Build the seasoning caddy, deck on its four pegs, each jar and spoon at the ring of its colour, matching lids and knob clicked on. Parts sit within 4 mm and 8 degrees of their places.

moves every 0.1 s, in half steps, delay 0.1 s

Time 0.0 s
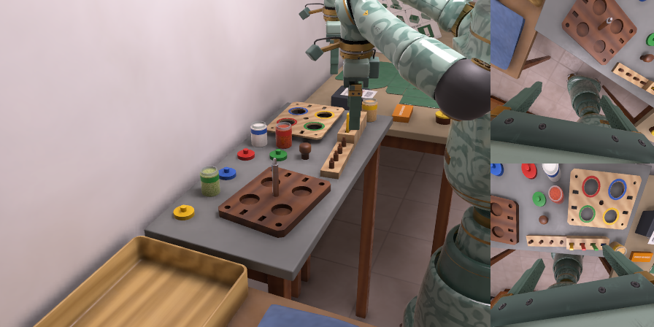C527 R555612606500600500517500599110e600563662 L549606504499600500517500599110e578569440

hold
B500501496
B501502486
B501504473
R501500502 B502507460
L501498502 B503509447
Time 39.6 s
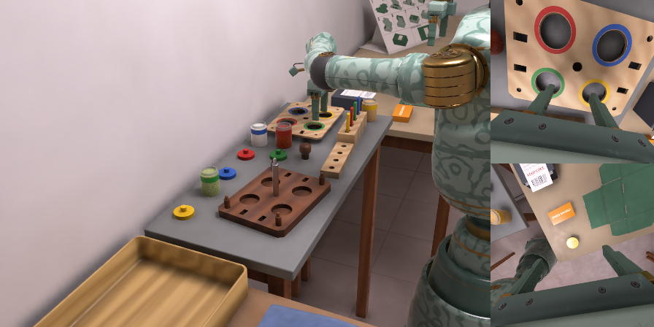C527 R652619676500600500558500581110e720577659 L551661637500600501547499588066e545601564

L499512498
L499524498
L500526500
L500518500
L500508500
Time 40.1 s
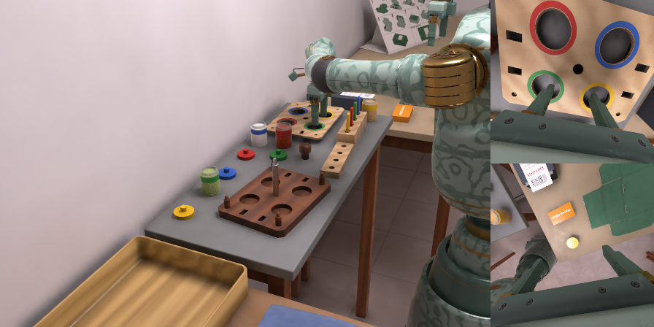C527 R652619676500600500558500581110e720577659 L551666637500600501547499588066e546604565

L501502497
hold
L500498500500500500470
L500498500
hold
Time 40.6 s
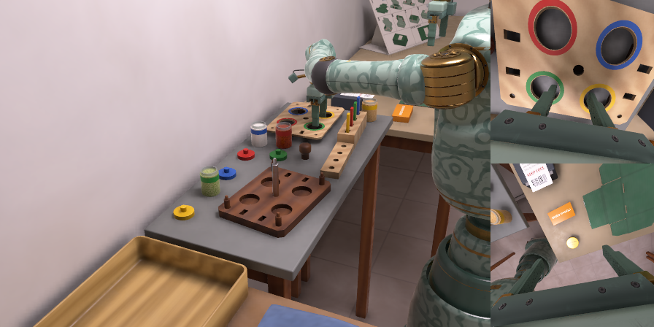C527 R652619676500600500558500581110e720577659 L551666637500600501547499588049e546604565

hold
L502494499
L502474499
L499446498
L496418491
L494400477
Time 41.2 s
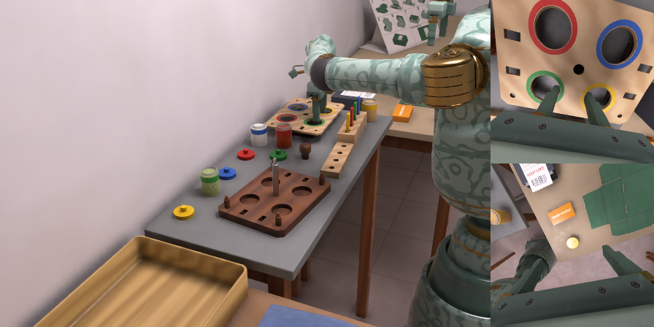C527 R652619676500600500558500581110e720577659 L551659637500600501547499588048e544599564

L490402456
L482418435497502499500
L476442415497504499500
L473464400499504498500
L471482394499504498500
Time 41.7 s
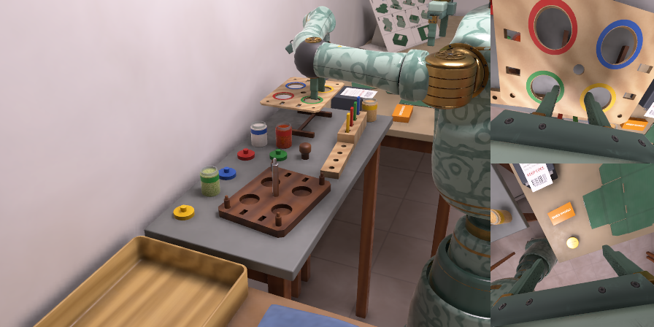C527 R652619676500600500558500581110e720577659 L546638621499600501549499587048e530587547

L472492391e451502400
L472496391497504499500
L469498390
L471498389500504500500
L471498389500504500500
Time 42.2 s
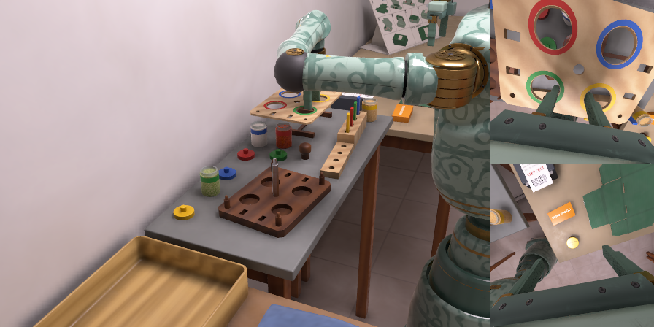C527 R652619676500600500558500581110e720577659 L538637593500600501551499586048e519588519

L472498391497504499500
L472496391
L472496391497504499500
L470496392500504500500
L469498390500504500500
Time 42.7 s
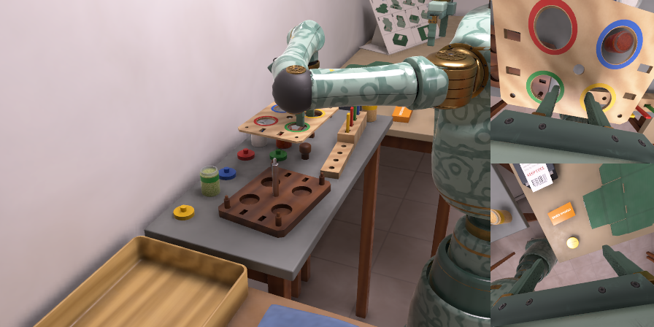C527 R652619676500600500558500581110e720577659 L530636564500600501555499584048e520588489

L471498389
L472498391497504499500
L470496392
L470496392498504501500
L472498395
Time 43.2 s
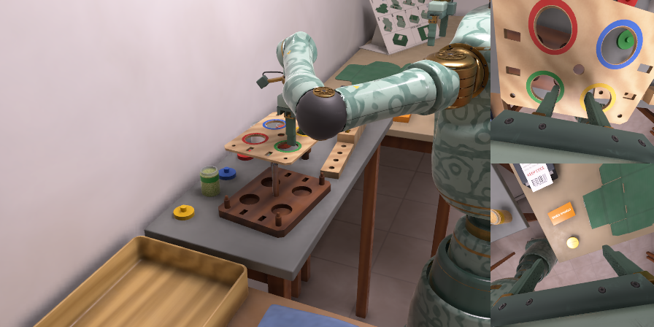C527 R652619676500600500558500581110e720577659 L522635536500600501557499582048e532589462

L480510421500502500500
L487520453
L494516480
L498504494498500501500
hold
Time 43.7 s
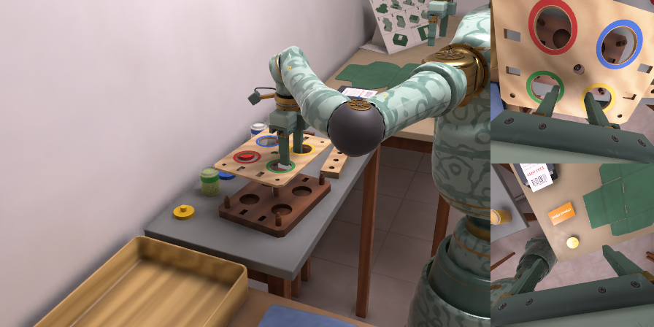C527 R652619676500600500558500581110e720577659 L518638522500600501558499581048e540589452

hold
L500508500
L500518500
L500524500
L500524500503500501500
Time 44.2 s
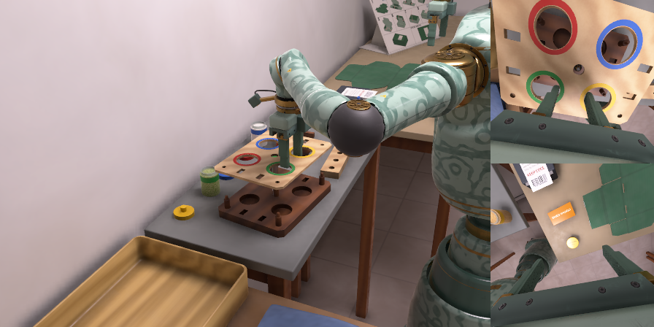C527 R652619676500600500558500581110e720576659 L518641522500600500558500581048e540589452

L502522499
L502520499
L500510500
L500502500
hold
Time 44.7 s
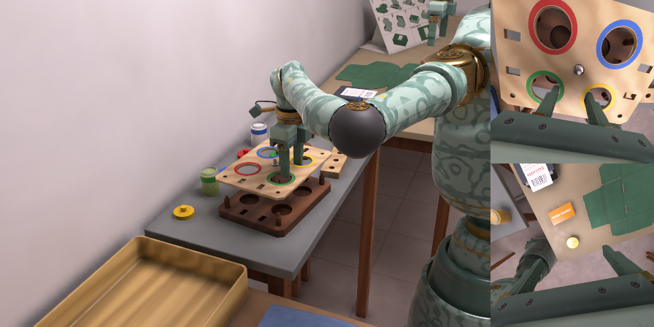C527 R652619676500600500558500581110e720576659 L518646522500600501559499581048e540589452

hold
L502518499
L502538499498500501500
L500546500
L499542498
L502532499
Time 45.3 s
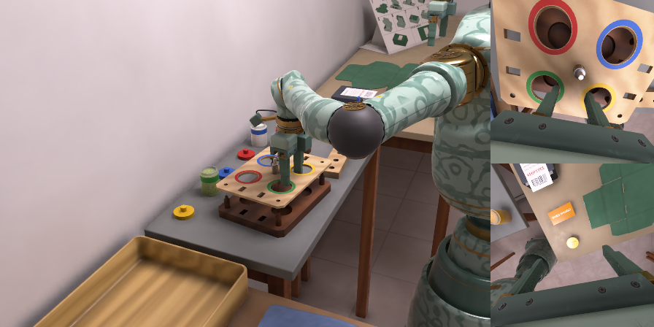C527 R652619676500600500558500581110e720577659 L518654522500600500558500581048e539590453

L502524499
L500518500
L500516500
hold
hold
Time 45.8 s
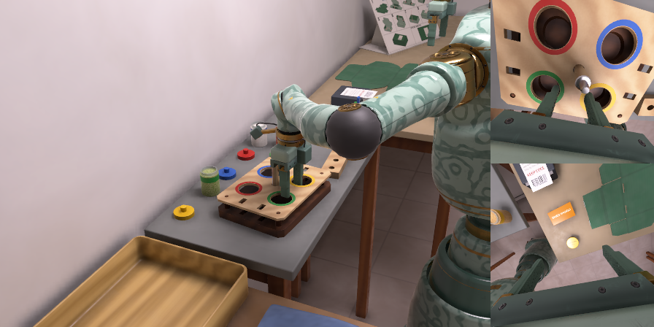C527 R652619676500600500558500581110e720577659 L518660522499600501559500581048e539591453

hold
hold
hold
L500500500500500500514
hold
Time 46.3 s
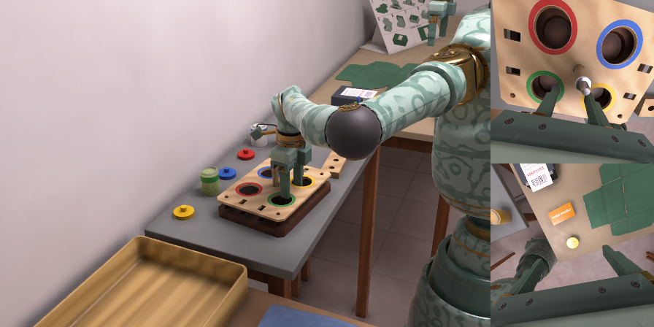C527 R652619676500600500558500581110e720576659 L518660522499600501558500581054e539591453

hold
hold
L502486499
L502462499
L508454519
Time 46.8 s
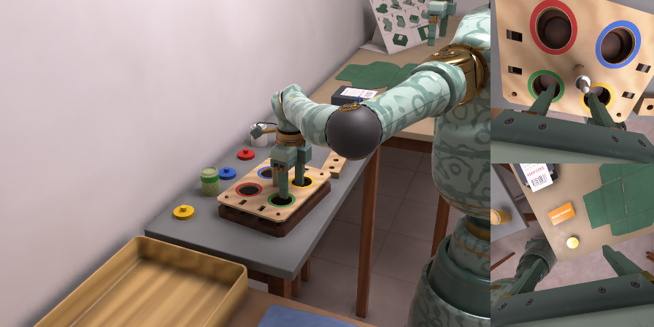C527 R652619676500600500558500581110e720577659 L518656522499600501558500581062e539590453

L521464556
L527478586
L526490598
L522496604e443510594
L518498604e449504600
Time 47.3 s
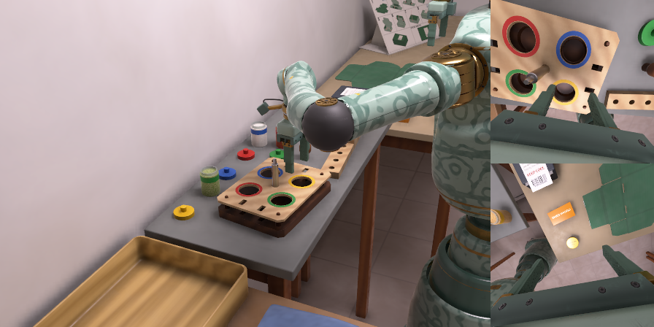C527 R652619676500600500558500581110e720576659 L524651543499600500559500581062e527593471

L508498604
L499498605
L489498604
L480498603
L472498601
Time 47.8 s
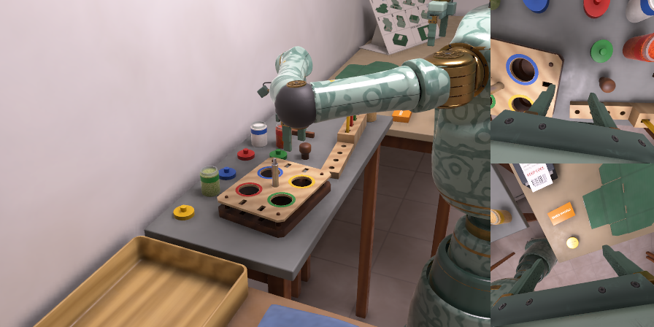C527 R652619676500600500558500581110e720576659 L523650571500600500558500581062e519594499

L464496600
L456496595
L448498591
L440500587
L433498582
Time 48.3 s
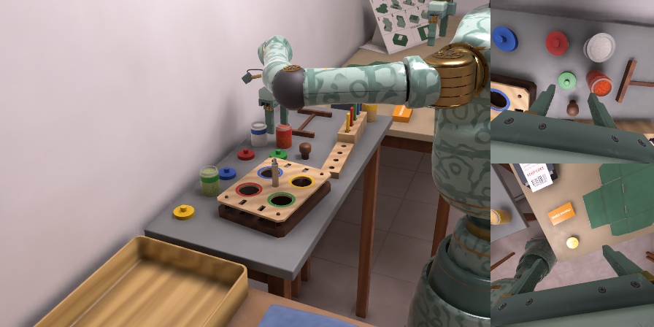C527 R652619676500600500558500581110e720576659 L511650597501600500558500581062e521595525

L436498570
L449498549
L466500528
hold
L493500500
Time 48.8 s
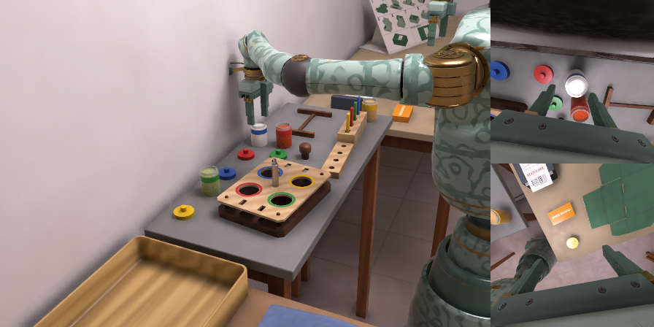C527 R652619676500600500558500581110e720576659 L501649609500600500559500581062e527595541

hold
hold
L503512508501500502500
L506526515502500503500
L506534513
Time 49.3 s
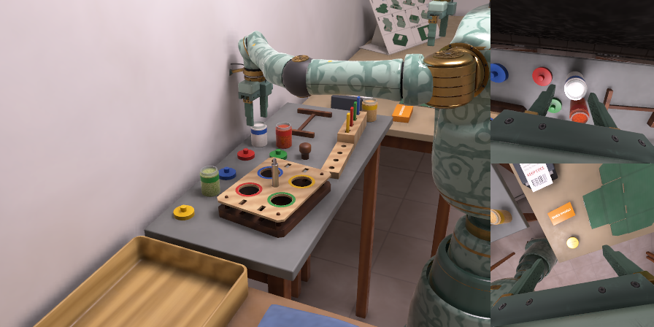C527 R652619676500600500558500581110e720576659 L501652610499600501559500581062e527596542

L502538503
L499532498
L500520500
L502508499
hold
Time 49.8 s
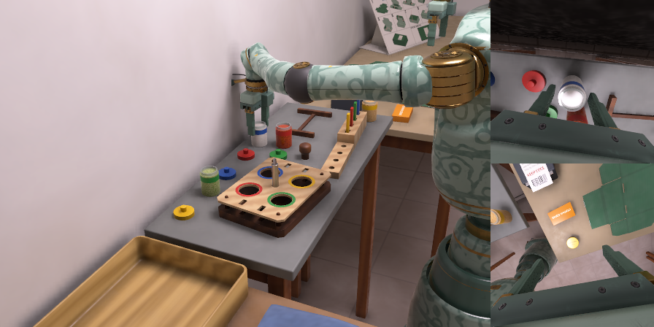C527 R652619676500600500558500581110e720576659 L501659611499600501559500581062e528600543

hold
L500500500500500500468
hold
hold
hold
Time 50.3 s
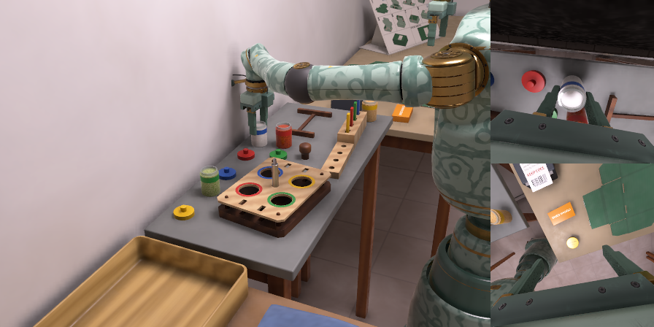C527 R652619676500600500558500581110e720576659 L501659611498600501559500581047e528600543

L501494497
L501476494
L501456487
L503446459
L508446429
L507456408
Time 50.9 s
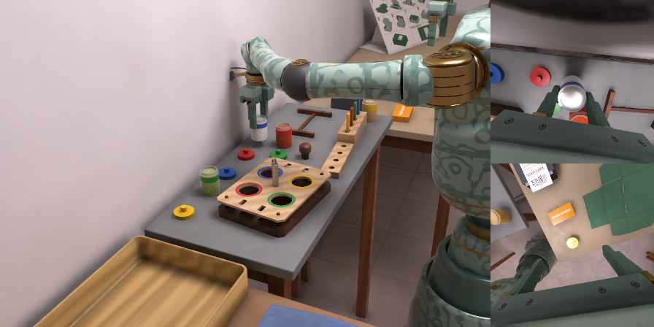C527 R652619677500600500558500581110e720576659 L502651605498600502559500581047e523595532

L507470401
L508480398
L510484397
L510484397
L510482397
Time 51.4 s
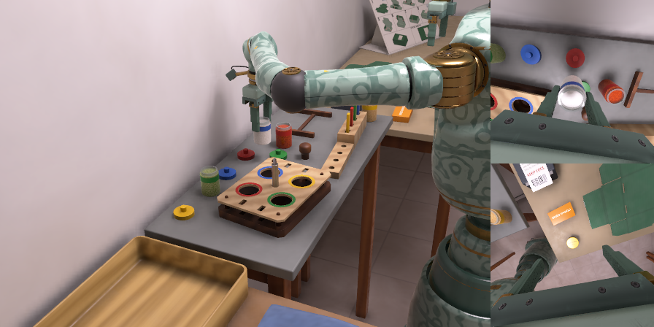C527 R652619676500600500558500581110e721576659 L504644579498600502559500581047e518592504

L510482397
L510484397
L510490397
L508500402
L507516432
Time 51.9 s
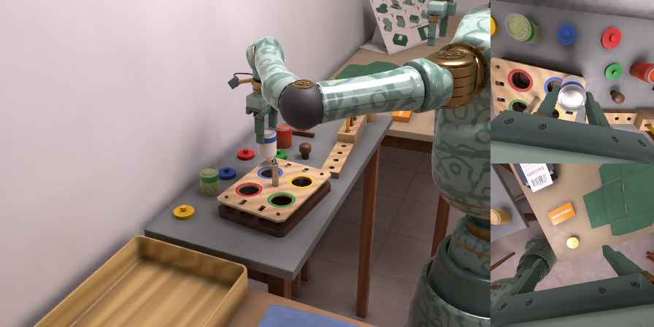C527 R652619676500600500558500581110e720576659 L506641552498600502559500581047e523591478

L504526463
L500520486
L499506496
hold
hold
